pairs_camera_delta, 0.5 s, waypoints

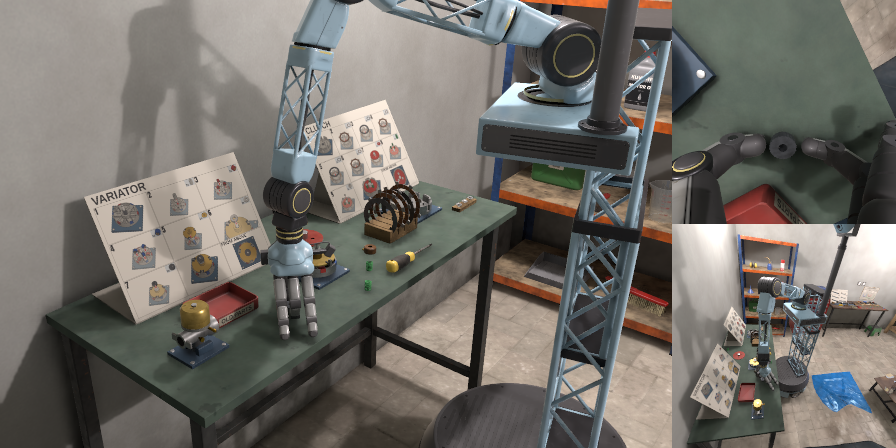R -102 193 1561, 0 91 41, 18 40 -90, 42, tips 0 -34 158, 30 125 157, 0 32 160, -30 124 157. Camera 832, 0 -91 -42

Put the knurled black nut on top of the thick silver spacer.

position x=+0 y=+2 z=+1 rotation rx=+0.0 ry=+0.0 rz=+0.1 grip=-4 thumb thumb_x=+0 thumb_y=+4 thumb_z=+0 index index_x=+0 index_y=+0 index_z=+0 middle middle_x=+0 middle_y=-3 middle_z=+0 ring ring_x=+0 ring_y=+0 ring_z=+0
